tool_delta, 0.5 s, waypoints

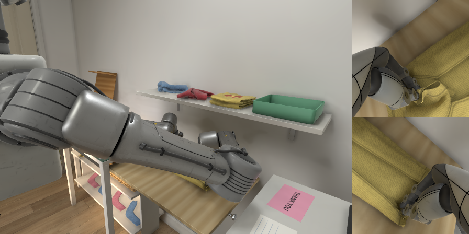R 159 547 791, -16 97 -20, 63 25 73, 0, tips 18 47 134, 27 55 136, 8 52 136, -11 51 131. L 19 540 989, -17 97 -20, -63 -26 -73, 0, tips 18 -45 134, 26 -56 136, 5 -47 132, -12 -52 132. Base. Camera 1299, 1 29 96, 100 -2 0

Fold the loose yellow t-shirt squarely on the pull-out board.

R500510499499500500500t505538478i491475487m498487492r500501500 L500495500502500500500t505462479i492526487m500504497r500500500
